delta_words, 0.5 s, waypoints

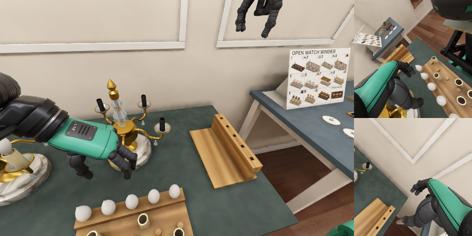R 206 55 446, 0 100 1, -44 -1 90, 66, tips 15 6 124, 24 87 125, 6 87 125, -10 40 66, -21 39 59. L -139 296 158, -1 100 0, -99 -1 -12, 66, tips 15 -6 124, 24 -87 125, 6 -87 125, -10 -40 66, -22 -39 60. Base. Head -14 32. Camera 521, 2 65 76, 100 -4 0

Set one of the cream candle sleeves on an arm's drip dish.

R down 1 open 1t500500500i500500500m500500500r500500500l500500500 L right 58 down 106 near 44 cw 22 open 1t500500500i500501500m500501500r500500500l501500500 B500500500
